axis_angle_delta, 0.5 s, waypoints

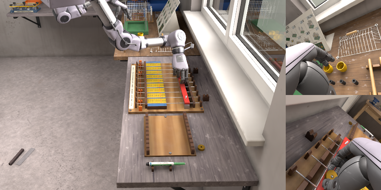R 473 -325 49, 1 0 -100, -41 -91 0, 17, tips 19 31 124, 22 63 125, 5 63 125, -12 43 56, -28 41 51. L 488 386 191, 0 0 -100, -100 0 0, 96, tips 15 12 123, 26 -105 124, 5 -106 125, -16 -106 122, -40 -102 103. Base. Camera -328 -1295 743, 42 73 -53, 86 -51 -1

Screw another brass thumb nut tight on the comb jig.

right position: -0.2 0.0 0.0; rotation: 0.10 0.65 -0.75 0.2; gripper: 2.6; thumb: 0.0 -0.6 0.0; index: 0.1 0.7 0.0; middle: 0.0 0.6 0.0; ring: 0.0 0.0 0.1; little: 0.0 0.0 0.1
left position: -0.1 0.0 0.0; thumb: 0.0 0.0 0.0; index: 0.0 0.0 0.0; middle: 0.0 0.0 0.0
base: 0.0 0.0 0.0
